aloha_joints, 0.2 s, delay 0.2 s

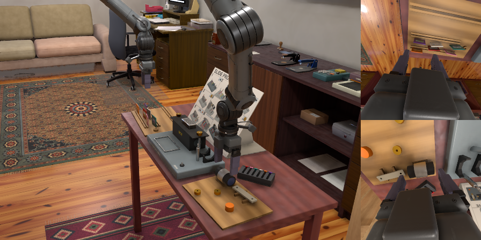R joints 5 51 -67 85 -27 -35 -83, 199 -325 78, 0 0 -100, 10 99 0, 88. L joints 8 62 -56 94 -45 -30 82, 267 398 171, 0 0 -100, -27 -96 0, 59. Torso joints 728. Base. Camera -540 -1175 718, 50 77 -39, 84 -54 1
[0.143, 1.090, -0.969, 1.639, -0.791, -0.523, 1.425, 0.63, 0.082, 0.883, -1.167, 1.485, -0.478, -0.609, -1.454, 0.93, 0.728, 0.000, 0.000, 0.000]

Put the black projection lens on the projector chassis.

[0.143, 1.090, -0.969, 1.639, -0.791, -0.523, 1.425, 0.63, 0.090, 0.831, -1.184, 1.390, -0.444, -0.576, -1.491, 0.93, 0.728, 0.000, 0.000, 0.000]
